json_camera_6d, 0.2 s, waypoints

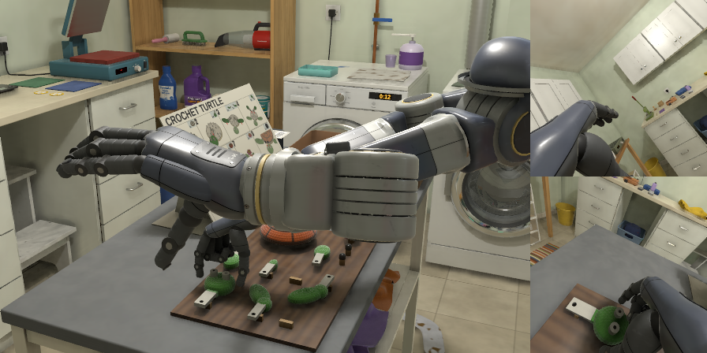R -83 183 1111, -11 99 10, -92 -13 37, 45, tips 15 6 124, 15 89 126, 6 44 74, -10 40 66, -21 39 60. L -131 31 563, -73 53 43, 62 78 9, 96, tips 15 12 123, 21 -106 124, 4 -106 125, -13 -107 122, -28 -104 102. Base. Camera 597, 0 -94 -35
{"right": {"position": [-0.083, 0.183, 1.111], "rotation": [-0.376, 0.051, -0.925, -0.921, -0.135, 0.367], "gripper": 0.045, "thumb": [0.015, 0.006, 0.124], "index": [0.015, 0.089, 0.126], "middle": [0.006, 0.044, 0.074], "ring": [-0.010, 0.040, 0.066], "little": [-0.021, 0.039, 0.060]}, "left": {"position": [-0.131, 0.031, 0.563], "rotation": [0.291, -0.330, 0.898, 0.619, 0.780, 0.086], "gripper": 0.096, "thumb": [0.015, 0.012, 0.123], "index": [0.021, -0.106, 0.124], "middle": [0.004, -0.106, 0.125], "ring": [-0.013, -0.107, 0.122], "little": [-0.028, -0.104, 0.102]}, "base": [0.000, 0.000, 0.000]}

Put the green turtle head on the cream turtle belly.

{"right": {"position": [-0.083, 0.192, 1.114], "rotation": [-0.376, 0.051, -0.925, -0.920, -0.136, 0.367], "gripper": 0.042, "thumb": [0.015, 0.008, 0.124], "index": [0.015, 0.085, 0.126], "middle": [0.006, 0.044, 0.075], "ring": [-0.010, 0.040, 0.066], "little": [-0.021, 0.039, 0.060]}, "left": {"position": [-0.131, 0.031, 0.564], "rotation": [0.291, -0.330, 0.898, 0.619, 0.780, 0.086], "gripper": 0.096, "thumb": [0.015, 0.012, 0.123], "index": [0.021, -0.106, 0.124], "middle": [0.004, -0.106, 0.125], "ring": [-0.013, -0.107, 0.122], "little": [-0.028, -0.104, 0.102]}, "base": [0.000, 0.000, 0.000]}
